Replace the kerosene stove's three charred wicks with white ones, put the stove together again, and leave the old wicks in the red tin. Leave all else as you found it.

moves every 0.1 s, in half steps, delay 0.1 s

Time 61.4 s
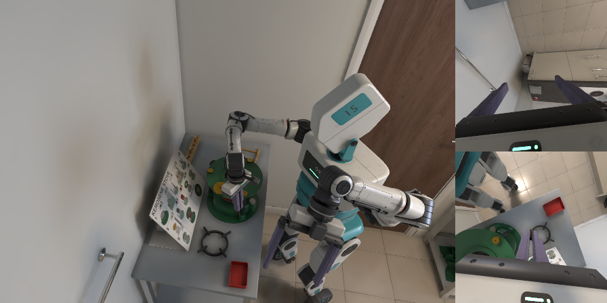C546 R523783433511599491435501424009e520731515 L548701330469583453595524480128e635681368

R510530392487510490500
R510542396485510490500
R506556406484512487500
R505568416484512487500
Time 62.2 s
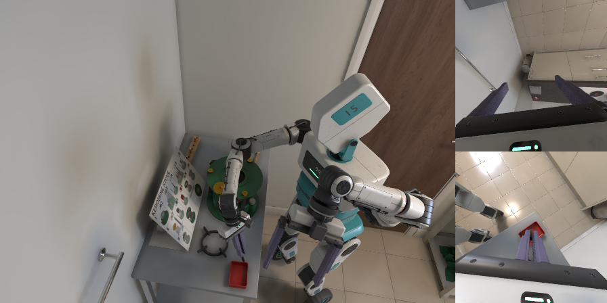C546 R527808395525592471424501435009e525747489 L548701330469583453595524480128e635681368

R498602486494506497500
R499592492
R498568498
R498542500
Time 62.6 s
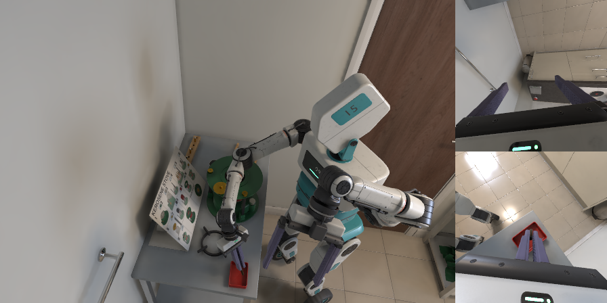C546 R527829392527591467422500438009e527760487 L548701330469583453595524480128e635681368

R500520500
hold
hold
hold
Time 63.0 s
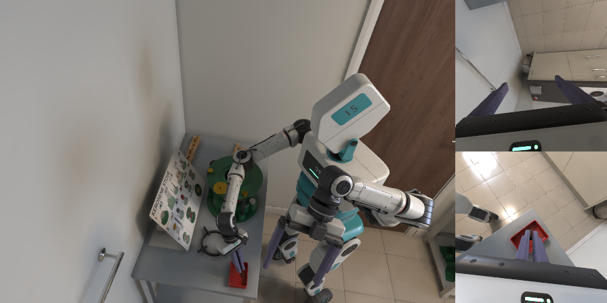C546 R527833392526591467422500438009e528764486 L548701330469583453595524480128e635681368

hold
R500514502
R500528502e504508503
R500536502498500500500e504514503
R500532502500500500511e506514501
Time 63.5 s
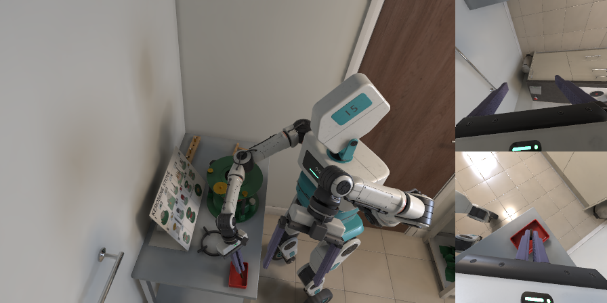C546 R527836392526591467422500438009e528765486 L548701330469583453595524480128e635681368

R500520500500500500500e504508499
hold
R500500500
hold
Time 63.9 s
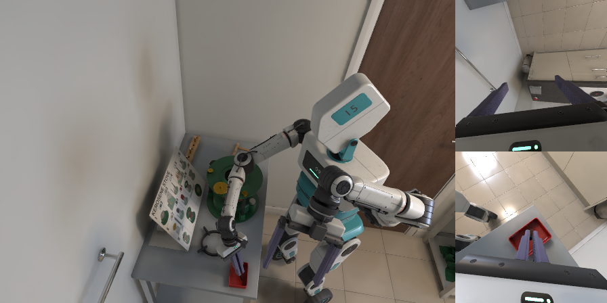C546 R527841392526591467422500438012e529766486 L548701330469583453595524480128e635681368

hold
hold
hold
R500486500
